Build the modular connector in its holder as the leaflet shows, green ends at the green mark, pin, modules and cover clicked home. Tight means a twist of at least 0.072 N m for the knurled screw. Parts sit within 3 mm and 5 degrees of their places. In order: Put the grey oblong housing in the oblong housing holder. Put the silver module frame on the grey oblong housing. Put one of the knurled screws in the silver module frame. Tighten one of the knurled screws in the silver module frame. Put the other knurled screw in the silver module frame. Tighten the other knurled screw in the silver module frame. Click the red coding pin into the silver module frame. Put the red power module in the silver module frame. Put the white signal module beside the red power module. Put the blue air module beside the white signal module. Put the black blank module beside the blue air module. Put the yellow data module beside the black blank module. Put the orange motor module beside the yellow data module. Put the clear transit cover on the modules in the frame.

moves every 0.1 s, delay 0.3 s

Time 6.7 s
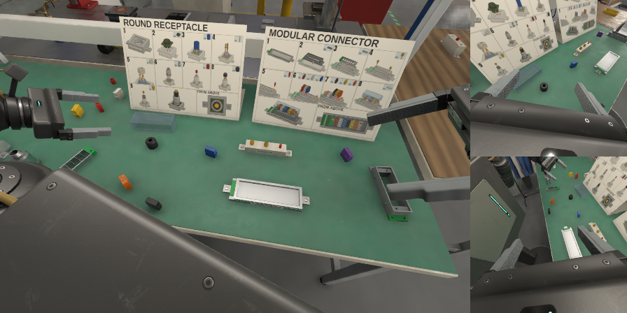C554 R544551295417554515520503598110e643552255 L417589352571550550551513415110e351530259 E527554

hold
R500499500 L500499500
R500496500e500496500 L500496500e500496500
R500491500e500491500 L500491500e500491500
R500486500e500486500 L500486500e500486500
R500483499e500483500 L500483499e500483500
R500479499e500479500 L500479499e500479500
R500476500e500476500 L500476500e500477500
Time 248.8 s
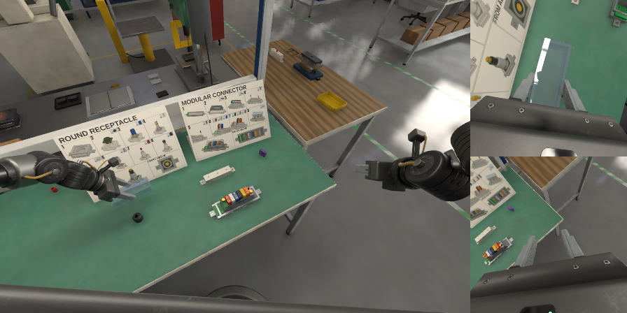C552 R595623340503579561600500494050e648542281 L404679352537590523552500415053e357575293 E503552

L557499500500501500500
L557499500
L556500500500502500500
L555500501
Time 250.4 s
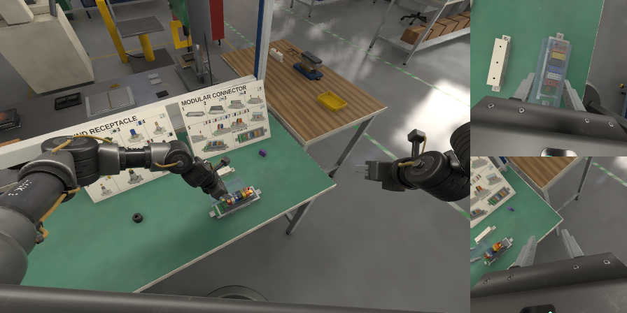C552 R595623340503579561600500494050e648542281 L495679353539590520546500411053e411593325 E503552

L504501500
hold
hold
L499501500499499499500
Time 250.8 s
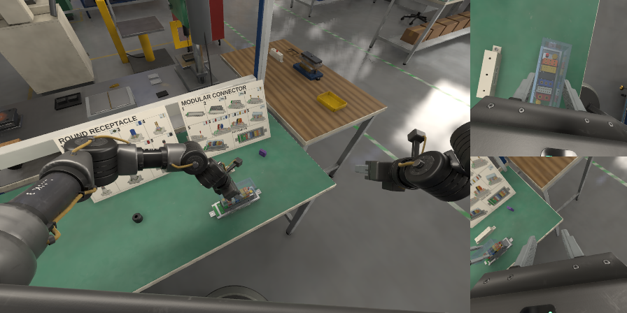C552 R595623340503579561600500494050e648542281 L501681353539590520545501411053e417594326 E503552

L499503501
L499507501
L500510500
L500511499
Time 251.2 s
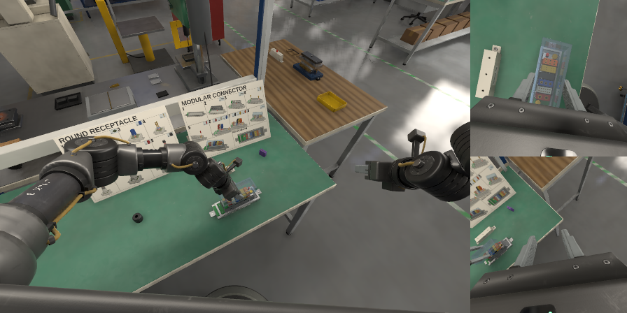C552 R595623340503579561600500494050e648542281 L501681354540590520546499411053e417595326 E503552

L500511500
L499511500
L500511499
L500508499
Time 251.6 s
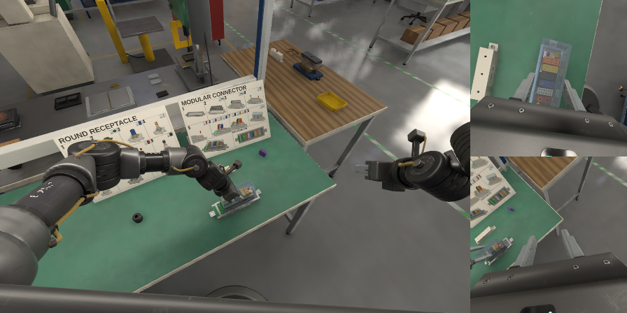C552 R595623340503579561600500494050e648542281 L501685354539590520546499411053e418596325 E503552

L500505500
L500504500
L500504500
L500504500
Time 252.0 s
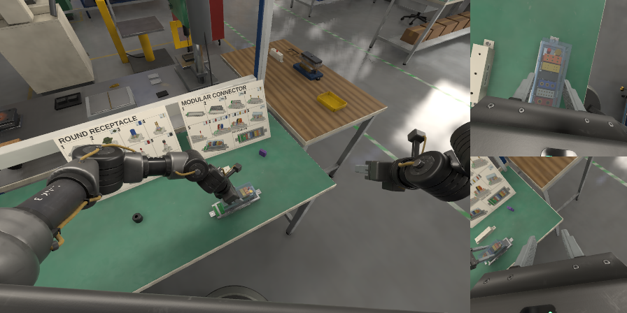C552 R595623340503579561600500494050e648542281 L501689353539590520546499411053e419599324 E503552

L500503500
L500502499
hold
hold
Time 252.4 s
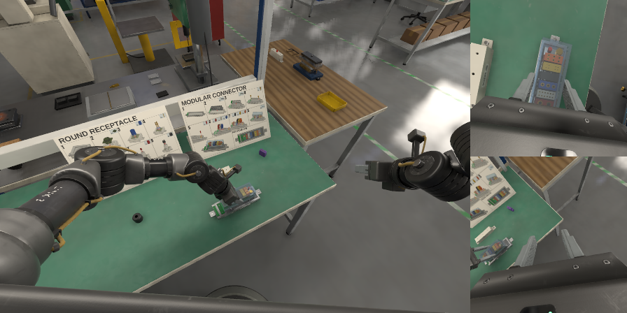C552 R595623340503579561600500494050e648542281 L501691354540590520546500411053e420600323 E503552

L499505499
L499507499
L499510499
L499513499
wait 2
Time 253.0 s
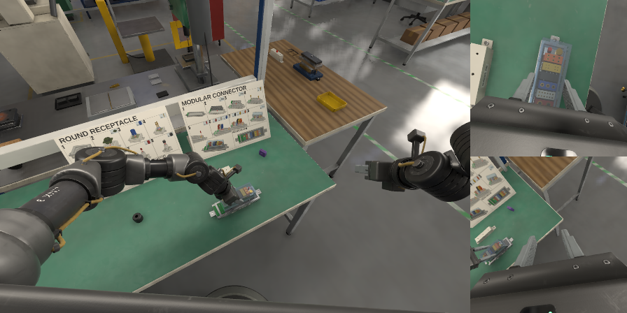C552 R595623340503579561600500494050e648542281 L502691354540589520546500411053e420600324 E503552

L499507499
L499502499
L499501499
hold
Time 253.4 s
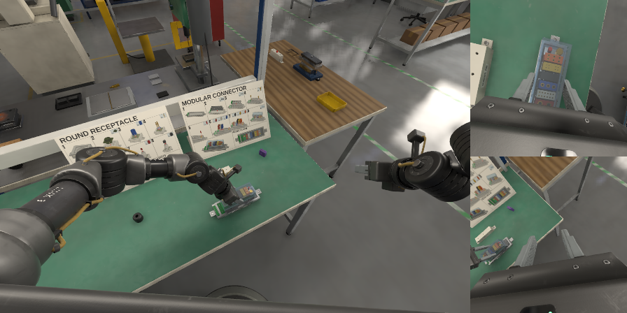C552 R595623341503579562600500494050e648542282 L501691355540589520546500411053e421600324 E503552

hold
hold
L500501499499500500517
hold
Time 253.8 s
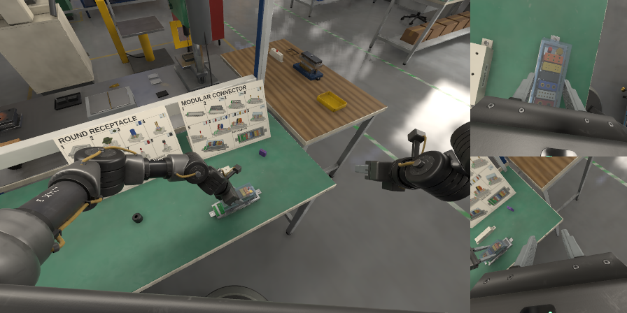C552 R595623340503579561600500494050e648542281 L501691354540589520546500411053e420600323 E503552

hold
hold
L500498500
L499495500
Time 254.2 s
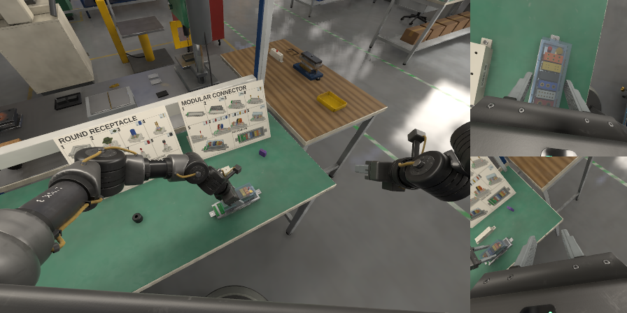C552 R595623340503579561600500494050e648542281 L501692353540590520546499411069e420600323 E503552

L499491501
L500485500
L501480500
L499476500
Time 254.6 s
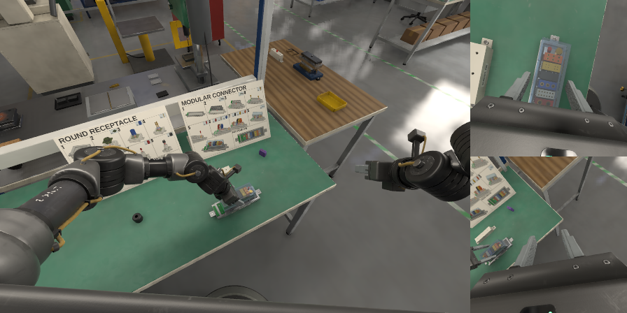C552 R595623340503579561600500494050e648542281 L501690353540590520546499411070e420600323 E503552

L498473498
L495470492
L492469484
L488470478e482483504
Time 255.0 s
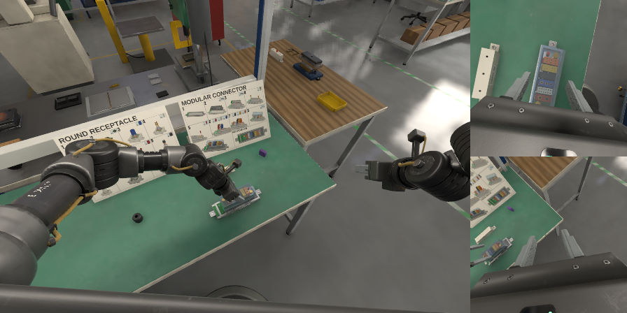C552 R595623340503579561600500494050e648542281 L501681353540590520546499411070e417596325 E503552

L487473474
L486478473
L487482473
L488485476
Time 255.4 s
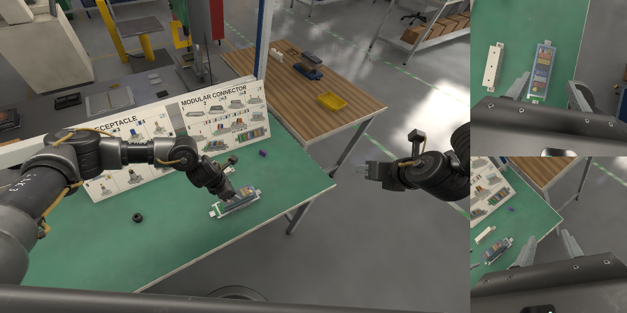C552 R595623340503579561600500494050e648542281 L497667345540589520546499411070e409587327 E503552

L490488480
L493493488
hold
hold
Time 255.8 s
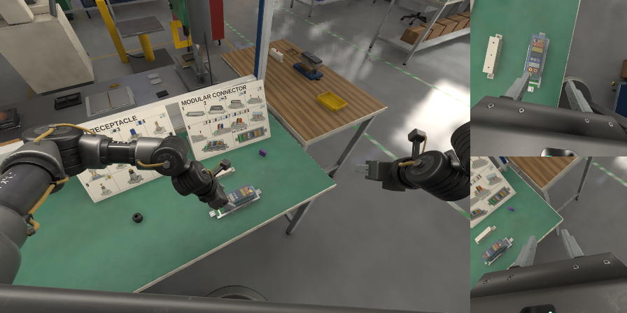C552 R595623340503579561600500494050e648542281 L492661336540590520546499411070e404585327 E503552

hold
hold
hold
hold
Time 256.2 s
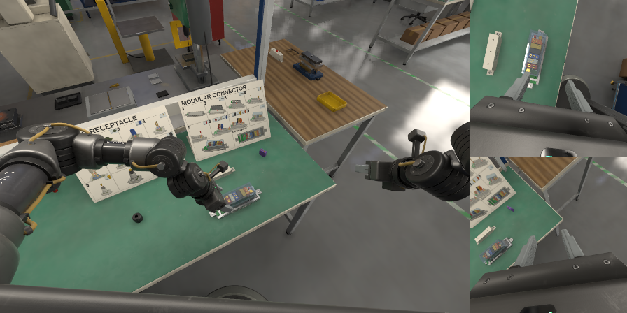C552 R595623340503579561600500494050e648542281 L491659334540590520546499411070e402584326 E503552

hold
hold
hold
hold
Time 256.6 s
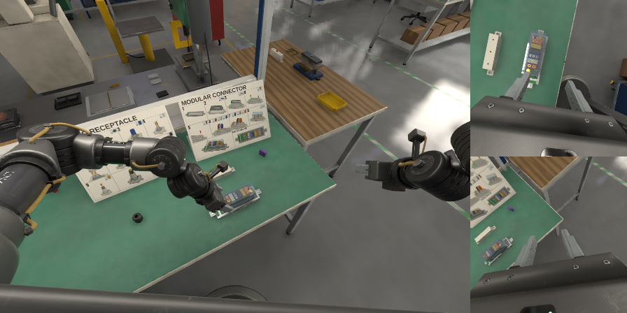C552 R595623340503579561600500494050e648542281 L491659334540590520546499411070e402584326 E503552

hold
hold
hold
hold
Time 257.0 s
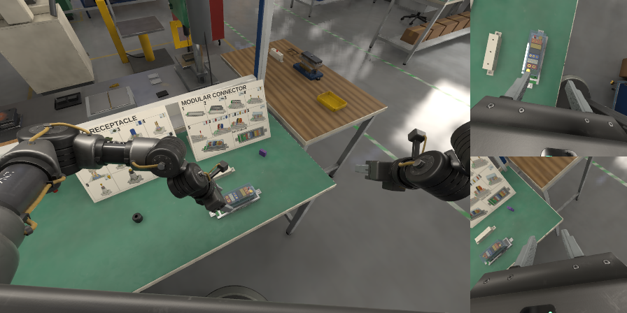C552 R595623340503579561600500494050e648542281 L491659334540590520546499411070e402584326 E503552

done
